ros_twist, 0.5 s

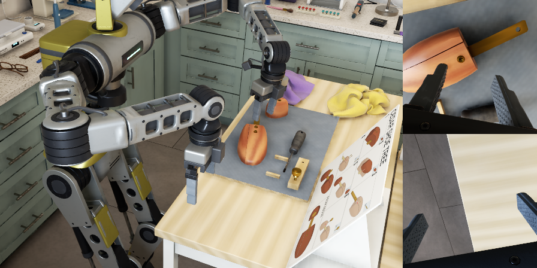R 398 -233 160, 0 0 -100, 0 100 0, 110. L 429 224 105, -9 4 -99, 45 89 -1, 55. Base. Camera 684 -1082 876, -27 79 -55, 94 35 4

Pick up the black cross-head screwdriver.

right_twist: {linear: {x: 0.000, y: 0.000, z: 0.000}, angular: {x: 0.00, y: 0.00, z: 0.00}}
right_gripper: {position: 0.110}
left_twist: {linear: {x: 0.067, y: 0.031, z: 0.003}, angular: {x: 0.05, y: 0.59, z: 1.36}}
left_gripper: {position: 0.059}
cmd_vel: {linear: {x: 0.000, y: 0.000}, angular: {z: 0.000}}
